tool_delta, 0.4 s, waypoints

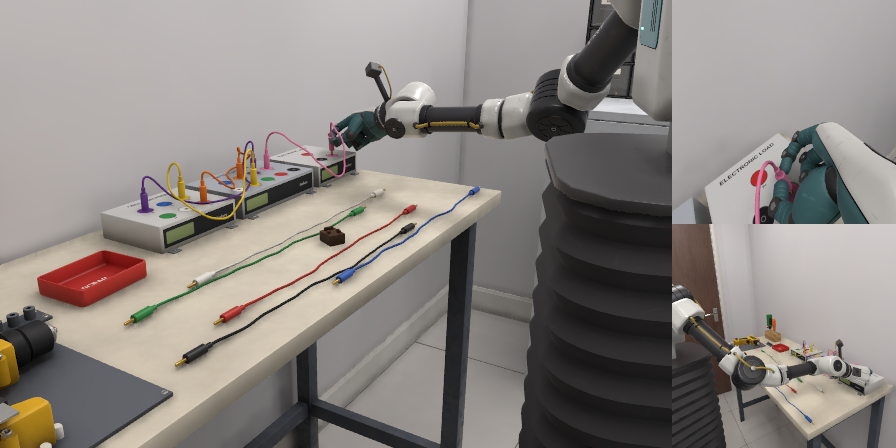R -16 319 1433, -81 59 -3, -4 -1 100, 1, tips 19 35 106, 21 56 108, 6 46 63, -10 43 56, -22 42 51. Base. Camera 390, 0 33 94, 100 1 0

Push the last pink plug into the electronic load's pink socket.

R491500505500500500499t502521486i502481486m500499499r500500501l500500500 B500500499
